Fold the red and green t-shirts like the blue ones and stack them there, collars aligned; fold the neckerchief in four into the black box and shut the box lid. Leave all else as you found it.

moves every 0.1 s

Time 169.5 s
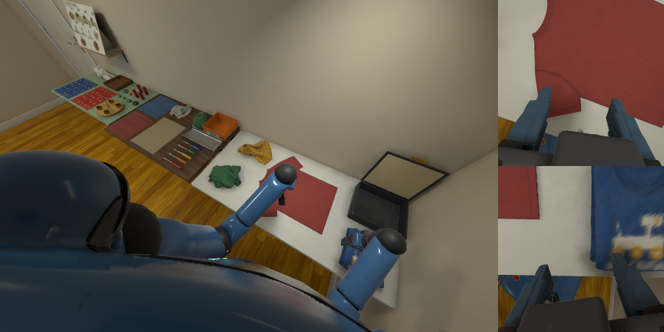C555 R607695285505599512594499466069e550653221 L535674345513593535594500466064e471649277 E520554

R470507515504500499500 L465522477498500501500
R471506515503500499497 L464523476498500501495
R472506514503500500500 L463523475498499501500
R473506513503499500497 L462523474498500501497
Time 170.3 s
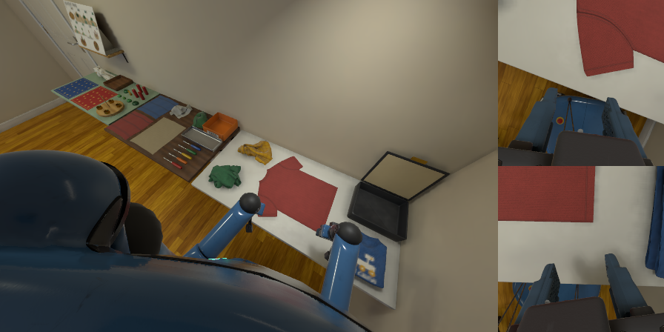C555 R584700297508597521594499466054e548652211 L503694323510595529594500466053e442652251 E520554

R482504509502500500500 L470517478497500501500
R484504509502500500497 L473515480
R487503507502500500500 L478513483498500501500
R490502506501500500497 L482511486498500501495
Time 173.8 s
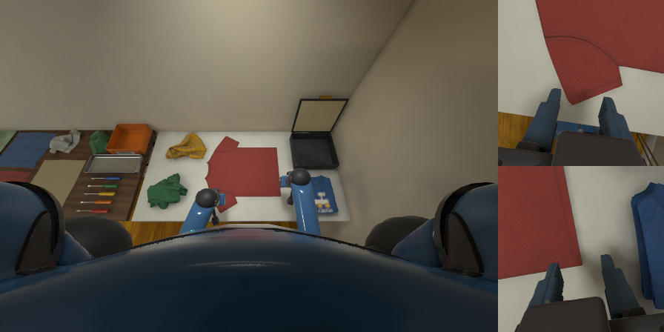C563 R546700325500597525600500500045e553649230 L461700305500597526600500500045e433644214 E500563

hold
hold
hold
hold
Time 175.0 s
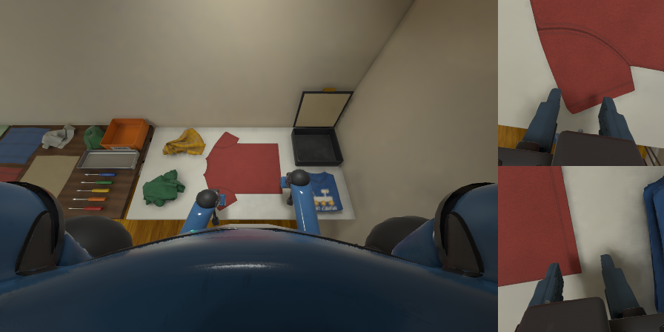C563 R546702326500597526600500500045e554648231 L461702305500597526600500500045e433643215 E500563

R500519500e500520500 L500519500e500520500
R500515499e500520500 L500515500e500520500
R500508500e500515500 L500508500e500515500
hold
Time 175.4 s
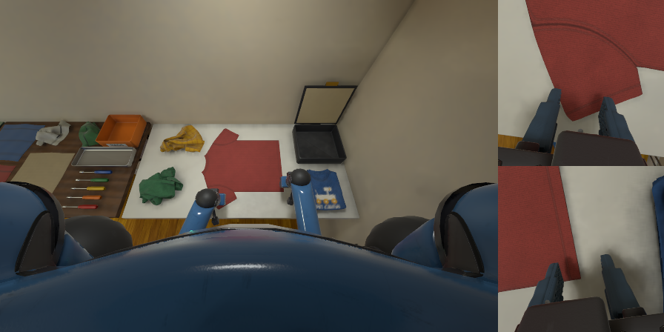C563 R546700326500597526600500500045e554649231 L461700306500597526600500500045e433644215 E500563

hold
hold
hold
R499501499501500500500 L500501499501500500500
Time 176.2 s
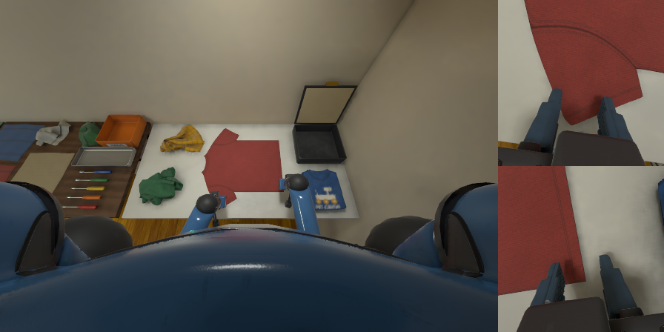C563 R544701325500594535600500500042e555648227 L461702305500594535600500500042e430643212 E500563

R492505497511500500500 L502505498511500500500
R491505497512500500500 L502506498511500500500
R491506498512500500500 L502506499512500500500
R491506498512500500497 L502506499512500500500
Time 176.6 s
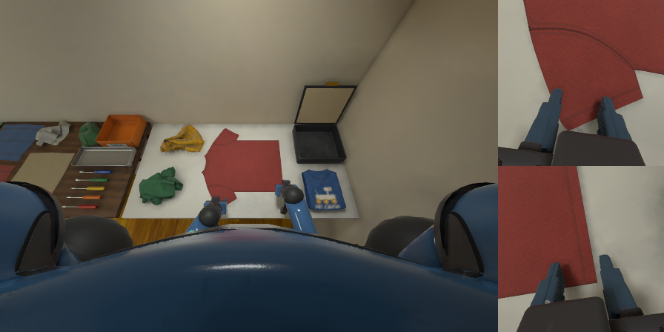C563 R540704324500586550600500500042e559646219 L462704305499586551600501500042e422639208 E500563

R492505498511500500500 L502505499511500500497
R493505498510500500500 L501504499510500500500
R494504499509500500500 L501504498509500499496
R495502499506500500500 L501503499506501499500
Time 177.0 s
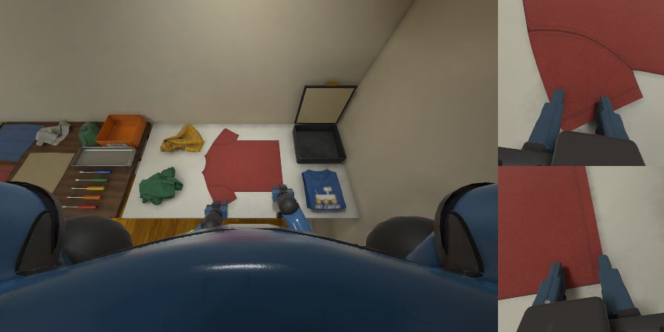C563 R537706324500578562600500500039e564644214 L463706304500578563600500500038e414637209 E500563

R497501499504500501500 L501501500504501500500
hold
hold
R500500500
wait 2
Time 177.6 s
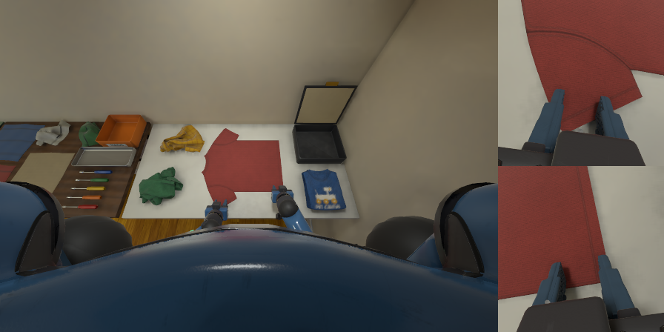C563 R536706323500577564600501499039e566643213 L463706304500576565600500499038e412636210 E500563

R500501500 L500502500
R500503500 L500503500
R500503500 L500503500
R500503500 L500503500
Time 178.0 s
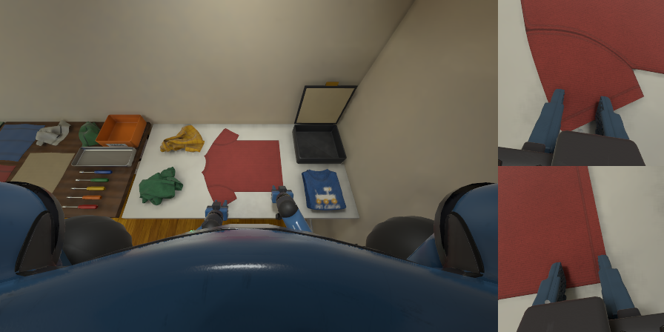C563 R536707323500577564600501500039e565643214 L463707304500576565600500499038e412636210 E500563

R500502500500500499497
R500501500500500499509
hold
hold
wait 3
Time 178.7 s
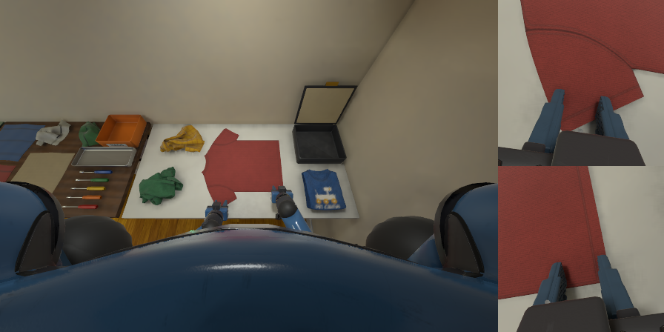C563 R536708324501576565600500500038e566643214 L463707304501576565600500499038e412636210 E500563

R499501500499500501492 L499502500499500500492
R498501500499500501490 L499502500499500500490
R497501500500500500490 L500502499500499501490
R497501500
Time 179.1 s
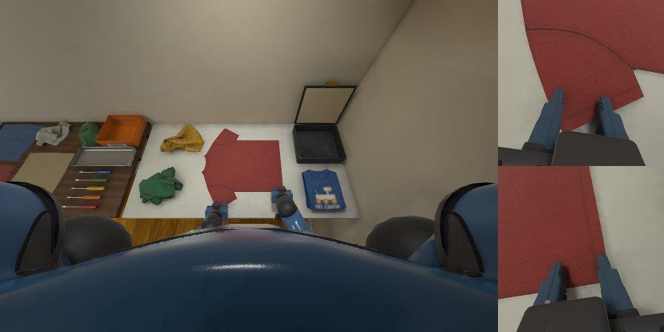C563 R536708324500577564600500500038e566643215 L463708304501576564600500500038e412636211 E500563

R497501501500500500490 L499502500
R496501501500500500490 L498502500499500500490
R496501500500500500490 L499502500499500500490
R497501500499500500491 L499502500500500500490
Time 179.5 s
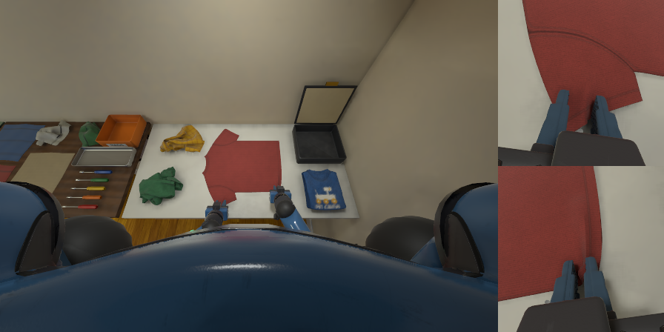C563 R534708324500576565600500500012e567644215 L463707304500576565600500500028e412636210 E500563

R497501500499500500496
R497501500 L499502500499500501490
R497501500500500500495 L499502499499500501491
R497501501 L499502499500500500493
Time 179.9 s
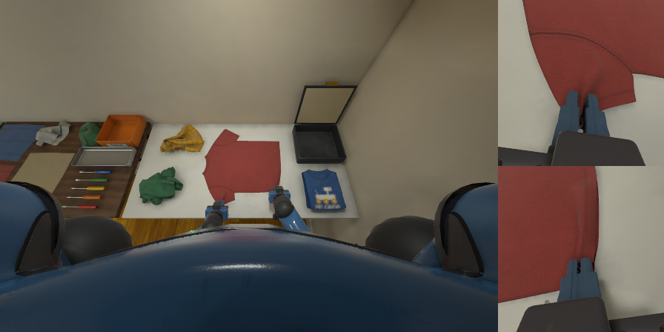C563 R533708323501576564600500499002e567644216 L463707304500576565600500500009e412636210 E500563

L499502500500500500495
hold
hold
hold
hold
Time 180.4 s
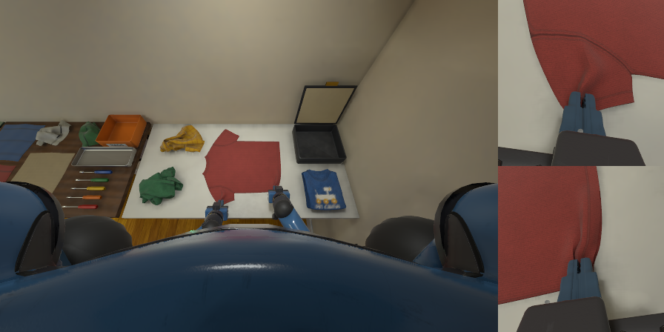C563 R533708324501576564600500500002e567644217 L463707304500576565600499500004e412636210 E500563

R499499500498500501500 L499497500498500501490
R499496500497500501500 L500491500497500500500
R500495501496500500500 L500488502496500500500
R500494501495500500500 L500488503496500500500
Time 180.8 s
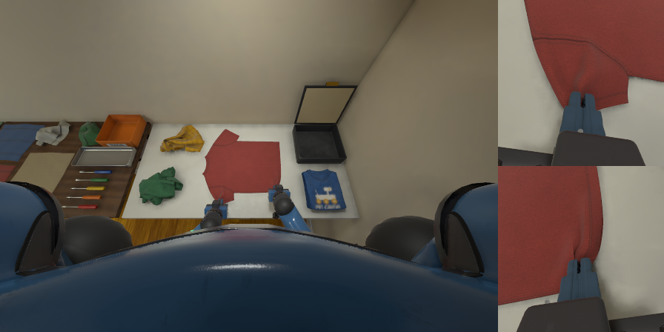C563 R533706323500580560600500499002e567644217 L463704305500579561600500500003e414636209 E500563

R500494502495500500500 L500487504495500500500
R500494503494500500500 L500486506495501500500
R501494504494500500500 L500486508495501500500
R500494504493500500500 L500485511494500500500
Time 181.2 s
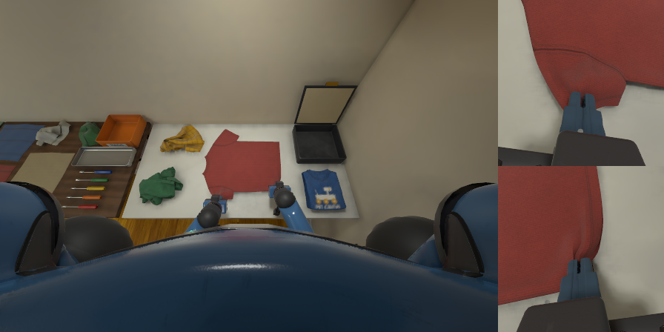C563 R533703325500585553600500500002e563646220 L463698308501584555600500499003e420638207 E500563

R500494505492500500500 L500485513493500500500
R500493506492500500500 L501485515493500500500
R500493508492500500500 L500486518493500501500
R501494508491500500500 L500487520493500501500
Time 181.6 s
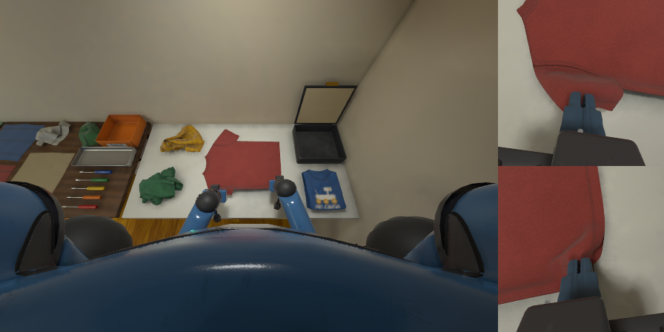C563 R533701327500590544600500500002e559648226 L463692314500588547600500499003e430643213 E500563

R500495509491500500500 L500488523492500500500
R500495510491500500500 L500489525492499500500
R500495511490500500500 L500490527492500500500
R501496511490500500500 L501492528491500500500
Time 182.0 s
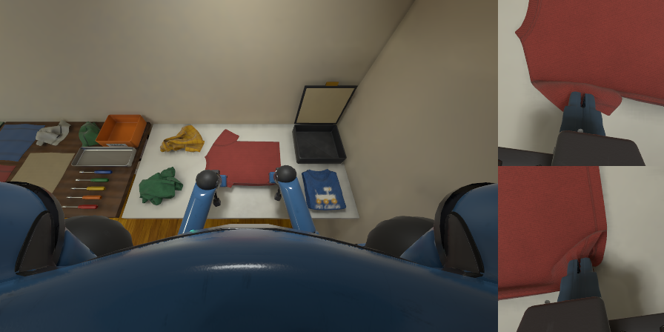C563 R533698332499596529600501500002e555650237 L463686326501594534600500500003e439648229 E500563

R501497512490500500500 L500494529491500501500
R500498512490500500500 L500496530491500501500
R500498512490500499500 L500498531491500500500
R500499512490500499500 L500500530491500500500
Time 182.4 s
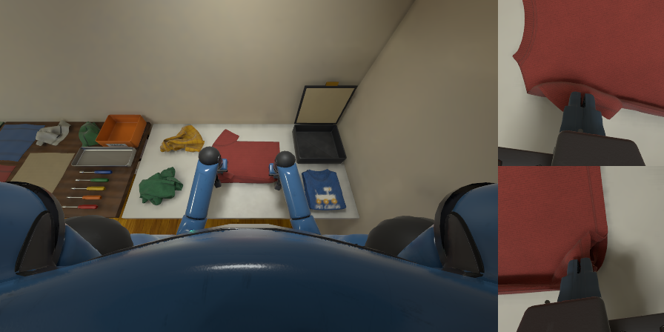C563 R533698337500599514600500500002e551650250 L463685340500598521600500500003e445650250 E500563

R500500512490500500500 L500503529492500500500
R501501511490500501500 L500505528492500500500
R501502510490500500500 L501506527491500500500
R500503510490500500500 L501508526491500500500
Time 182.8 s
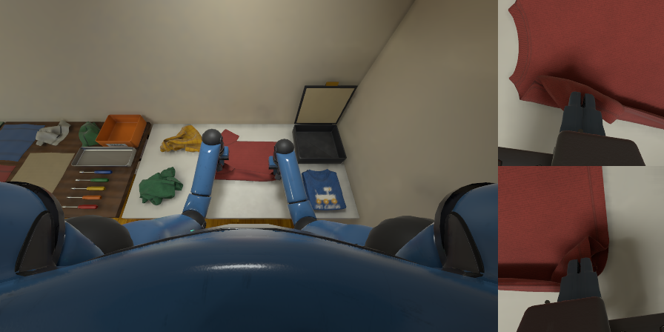C563 R533698342500600498600500500002e549648264 L463688352500600507600500500003e449647269 E500563

R500503510490500500500 L500510523492500500500
R500504509491500500500 L500511520493500500500
R500505507491500500500 L500511518493500500500
R500505506491500500500 L500512516492500500500
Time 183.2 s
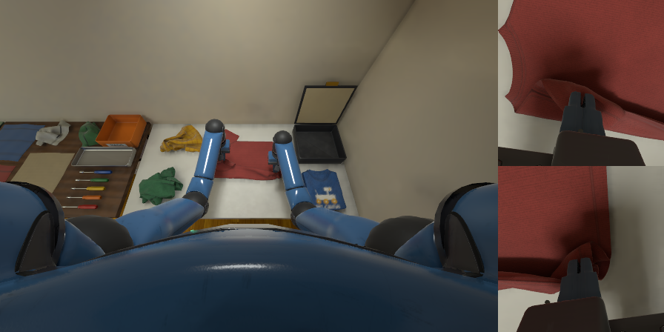C563 R533701346500599483600500500002e547645276 L463693361500600494600500500003e450642284 E500563

R500504505491500500500 L500513513493500500500
R500505504492500500500 L500513511494500500500
R501505503493500500500 L500513509494500500500
R501505502493500500500 L500512507494500500500
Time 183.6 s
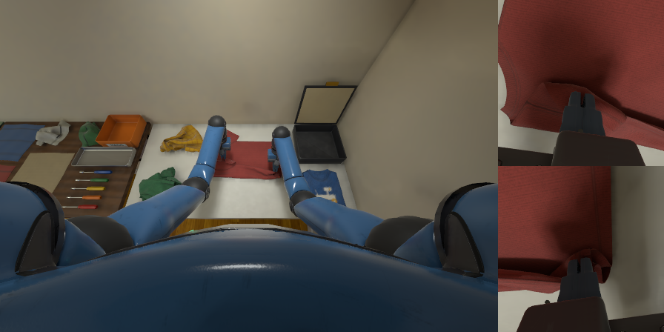C563 R533703348500596471600500500002e546641285 L463699365500599484600500500003e451636295 E500563

R500504502493500500500 L500512505494500500500
R500504501494500500500 L500511504495500500500
R500504501494500500500 L500510502495500500500
R500503500495500500500 L500509501496500500500
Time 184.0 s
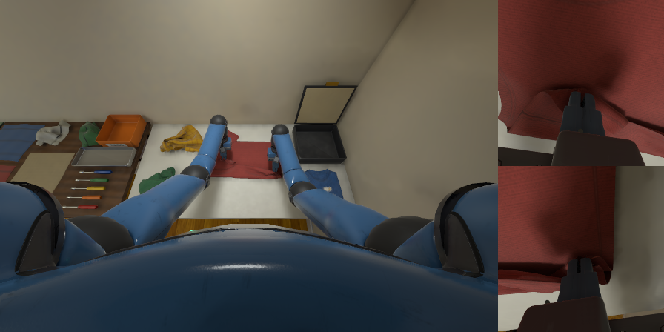C563 R533705348500592462600500500002e545637292 L463704367500597475600500500003e452629303 E500563

R500501500
hold
L500499499
hold
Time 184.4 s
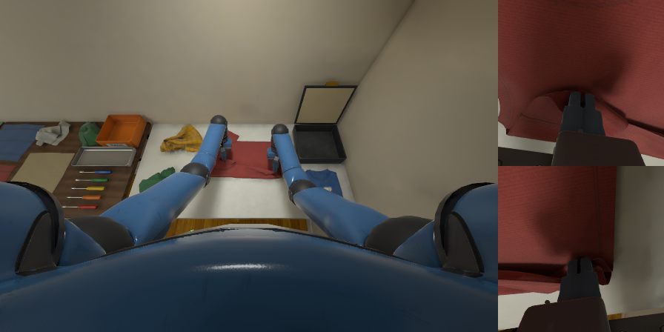C563 R533705348500592461600500500002e545637294 L463705367500597475600500500003e452628305 E500563

hold
hold
hold
hold
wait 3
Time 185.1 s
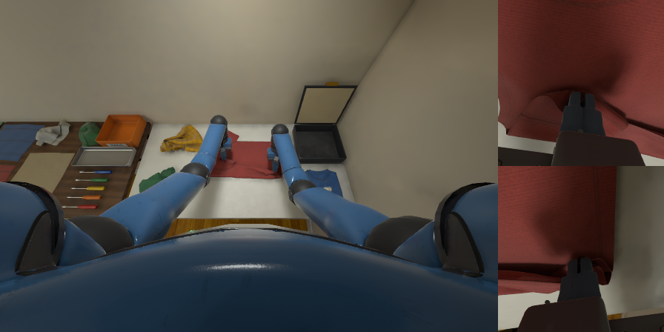C563 R533705348500592461600500500002e545637293 L463705367500597475600500500003e452628305 E500563

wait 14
R500500500500500500510 L500500500500500500510
R501500500500500500518 L500500500500500500517
R502499501
R503499502500500500528 L500499500500500500527
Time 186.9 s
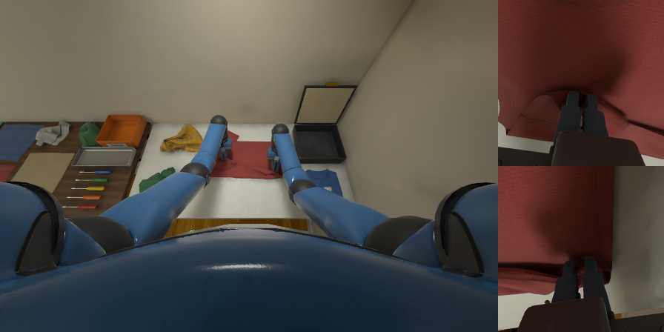C563 R534705349500592461600500500018e545637294 L463705367500597475600500500015e452628305 E500563

R503499502 L500499501
R503499502500500500509 L500499502500501500512
R502498503 L500498502
R502498503500500500504 L500497503500500500504
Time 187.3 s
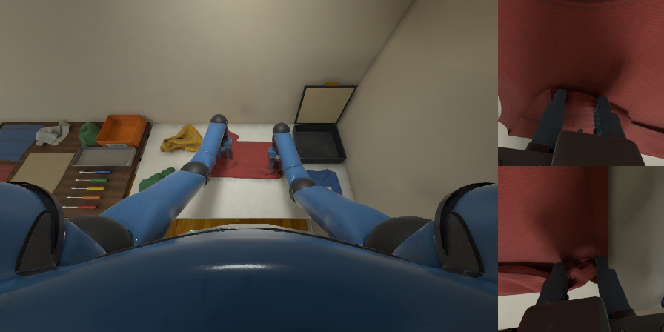C563 R535705350500592461600500500038e546636295 L463705368500597474600500499038e453627306 E500563

R502497504 L500497504
R502496505500500500504 L500496505500500500504
R501494506 L500495506
R501494507 L500494508
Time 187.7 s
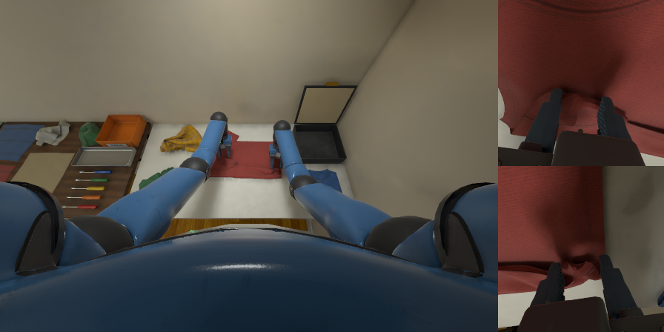C563 R536703352500592461600500500042e546634297 L463703370500597474600500500042e453625309 E500563

R501493509501500500500 L500493508501500500500
R501491510503500500500 L499491508504500500500
R501489513506500500500 L499489509507500500500
R501487515509500500500 L499487510509500500500
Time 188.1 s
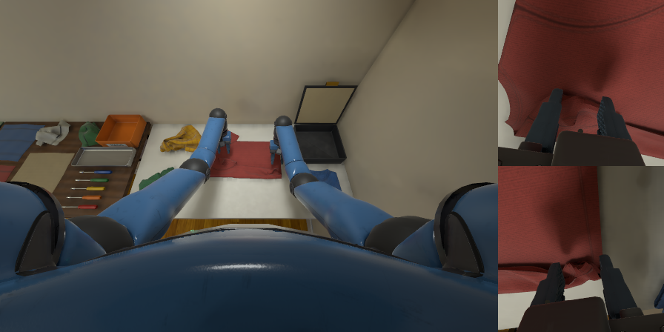C563 R536699358500594467600500500042e546633298 L463699374500598482600500499042e453625308 E500563

R500485516511500500500 L500485511512500500500
R500484517512500500497 L499484512514500500497
R501484518513500500500 L499484513515500500497
R501483519514500500500 L499483513516500500500
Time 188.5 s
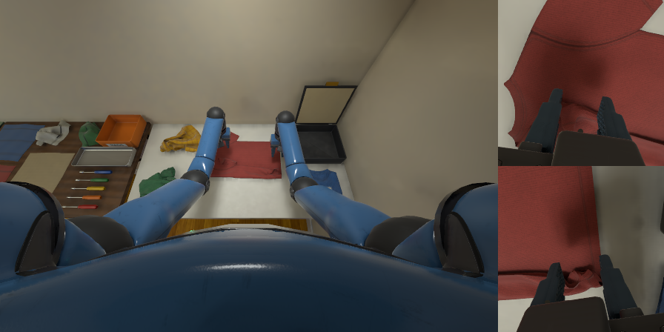C563 R536691366499599486600501500042e546636295 L462691380500600503600500499042e452632300 E500563

R500483519514500499500 L499483513517500500500
R500483519515500499500 L499484512517500500500
R501484518514500500500 L499485511516500500500
R501486515513500500500 L499485510514500500500
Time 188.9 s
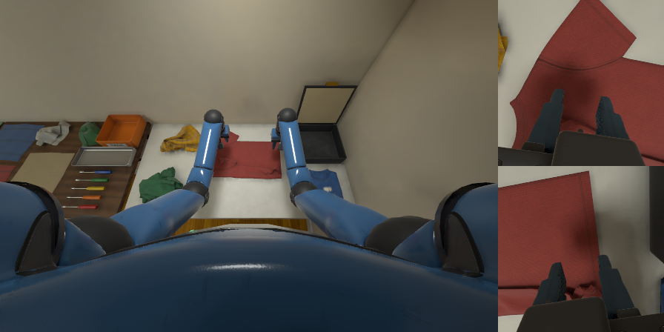C563 R537684374500600507600500500039e547638292 L462684385500596528600500499039e451638291 E500563

R500488513511500500500 L499488509513500500500
R500491512509500500500 L499491507511500500500
R500494508507500500500 L500493505508500500500
R500495505504500500500 L500495503505500500500
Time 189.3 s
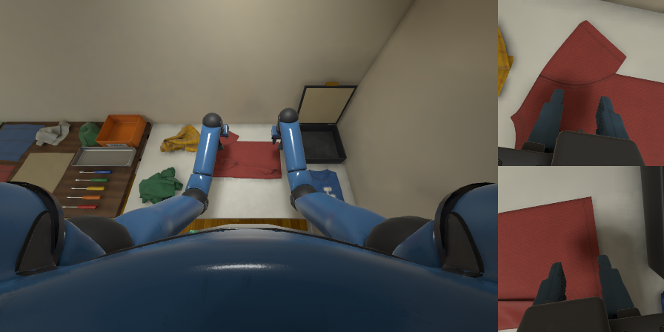C563 R537681378500598520600500500039e547639289 L462680388500591542600500500039e450641286 E500563

R500497502502500500500 L500497502
hold
hold
hold
R500501496499500500496 L500502496499500500497
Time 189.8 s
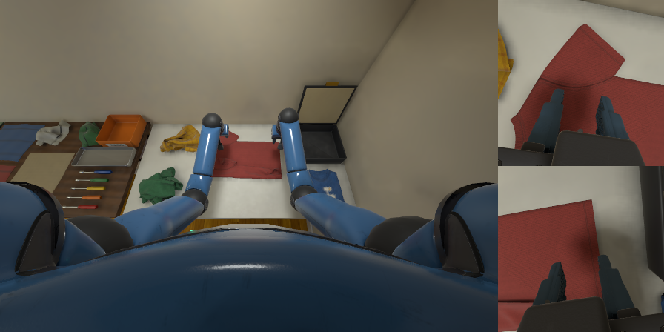C563 R537680378500598520600500500039e547639289 L461680388500591542600500500039e450641286 E500563

R500504490498500500493 L501504490497500500495
R499507482497500500500 L502506483494500500500
R499509476496500500490 L502509478492500500500
R499512470494500500500 L502512473491500500500
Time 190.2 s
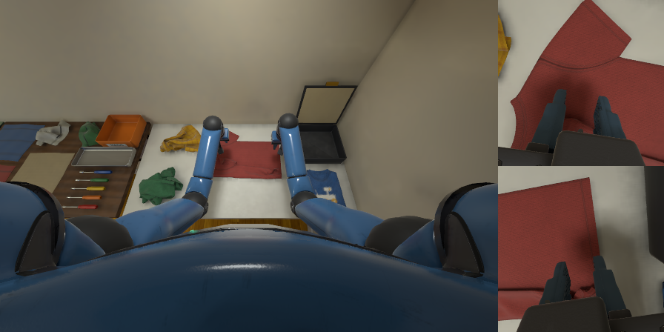C563 R536684370500599515600500500029e547642284 L462684380500594533600500500034e450642283 E500563

R498514467493500500497 L503514470490500500495
R498515465493500500500 L503516468489500500500
R498517465494500500497 L502516468488500500500
R499517467494500500500 L502517469488500500500
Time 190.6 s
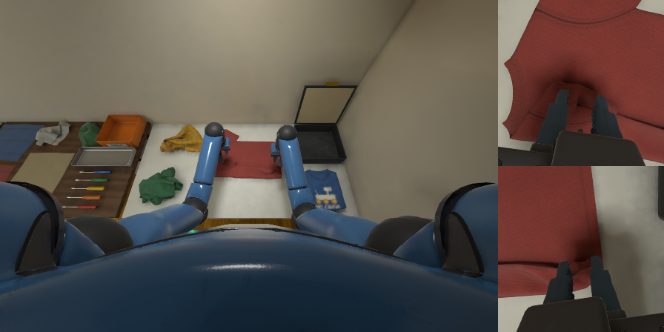C563 R536690356500600506600500500023e548645275 L463690368500598519600500499029e450644279 E500563

R499516470495500500497 L503517472490500500496
R499516476496500500500 L503516478492500500500
R499516482497500500500 L502515483493500500500
R499515488 L501515488495500500500
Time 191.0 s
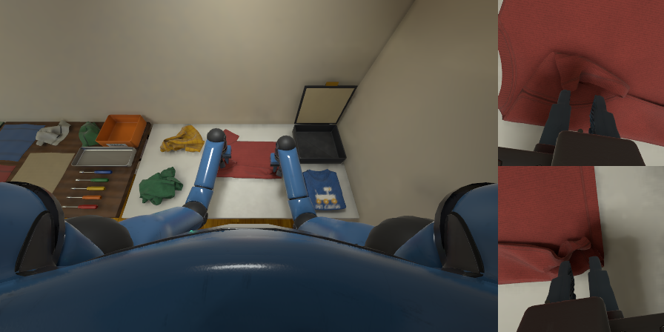C563 R535698345500600500600500500020e549648267 L464698357500600505600500500025e450645276 E500563

R500515492500500500497 L501517492496500500500
R500516494 L501517494497500500500
R500515495 L501516495498500500497
R500511496 L500513495498500500500
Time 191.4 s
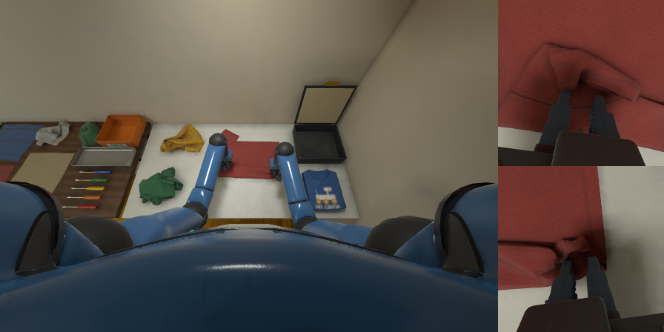C563 R535705342500600500600500500017e549648264 L465706355500600501600500500025e450645275 E500563

R500508498 L500509497
R500505500500500500497 L500504501
R500502502 L500501504
R500501505 L500500507
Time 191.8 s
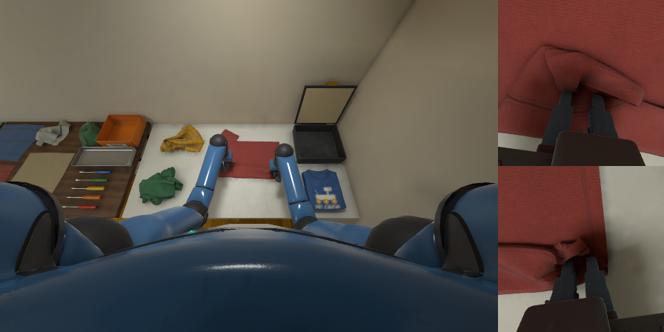C563 R535707343500600500600500500014e549649264 L465707355500600500600500500022e450645276 E500563

R500501506 L500500510
R501501508 L500500513501500500500
R501500511 L500500515
R501500512500500500503 L500500517501500500500
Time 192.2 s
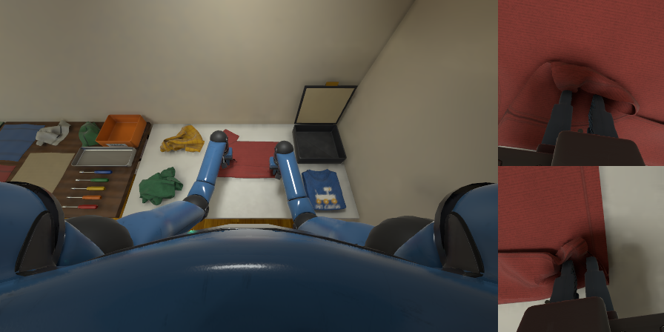C563 R535707347500600500600500500014e549648267 L465708361500600501600500500022e451643281 E500563

R501501512 L501500519502500500500
R500501514 L500500519502500500500
R500500515 L500499521502500500500
R501499515500500500497 L500500521502500500500
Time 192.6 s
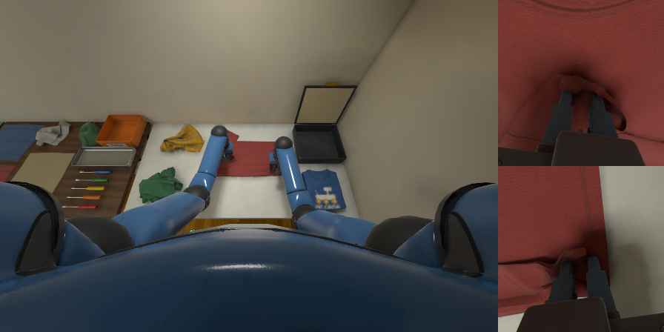C563 R536708353500600500600500500017e548646273 L465708370500600504600500500022e452639289 E500563

R501500515 L500500521502500500500
R500500515 L500500520502500500500
R500500515 L500499519503500500500
R501500514 L500499517
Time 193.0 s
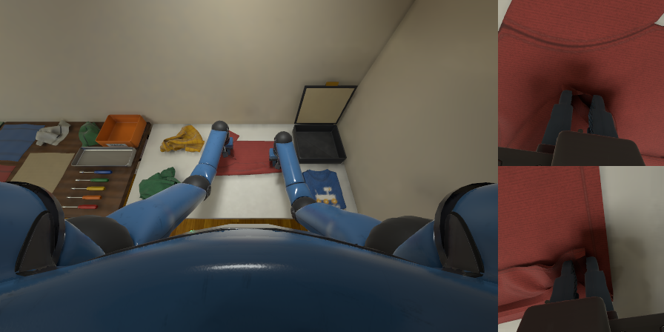C563 R536708360500600500600500500014e547644280 L465708379500600507600500500022e453635296 E500563

R501499514500500500506 L500499516503500500503
R501495515501500500500 L500496516504500500500
R501491515502500500510 L500491515504500500506
R501485517503500500500 L499484515506500500500
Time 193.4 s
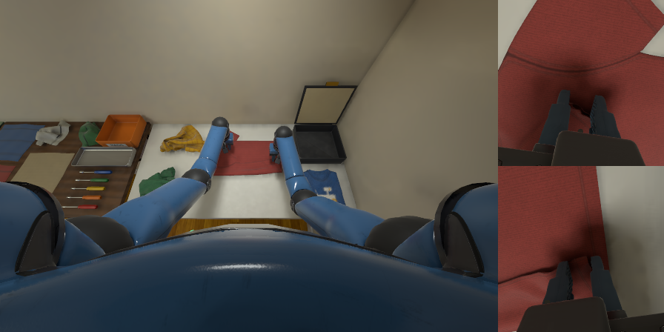C563 R536705366500600501600500500024e547641286 L465705386500599513600500500028e453631301 E500563

R501479518504500500504 L499479516508500500504
R500475519505500500500 L499476515508500500500
R500474518506500500504 L499474515508500500503
R501475516505500500500 L499475513507500500500
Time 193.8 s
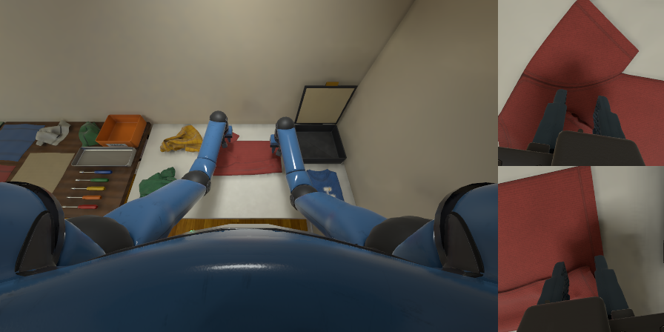C563 R536694375500600509600500500032e547639290 L464694393500597525600500500033e453632300 E500563

R501478514504500500504 L499478511506500500503
R500483510504500500500 L499483508505500500500
R500489506 L499489505504500500500
R500494503501500500500 L500494502
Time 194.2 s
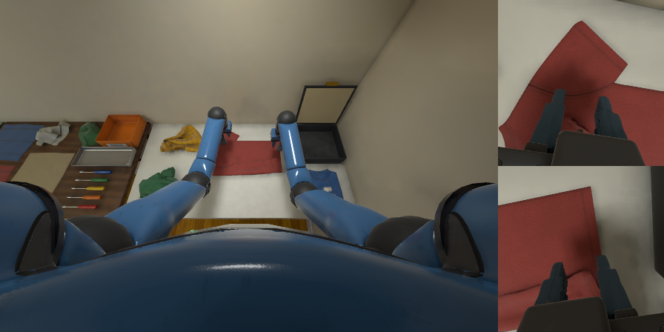C563 R537688379500599514600500500036e547638291 L464688396500595531600500500036e452633299 E500563

hold
hold
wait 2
R500499500e500503500 Le500503501
Re500507501 L500499500e500507501
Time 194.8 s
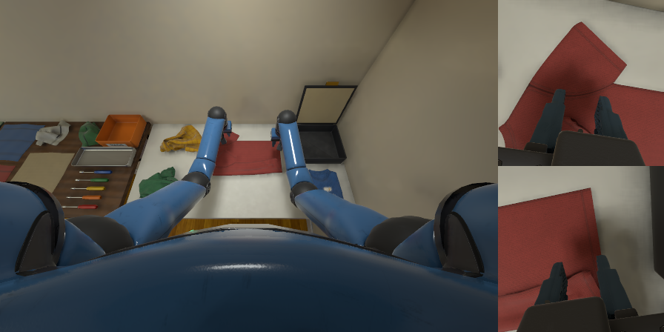C563 R537687379500599514600500500036e547638292 L464687396500595531600500500036e452633299 E500563

Re500511501 Le500511501
R500499500e500514502 Le500514501
Re500516503 Le500516502
Re500516503 Le500517502
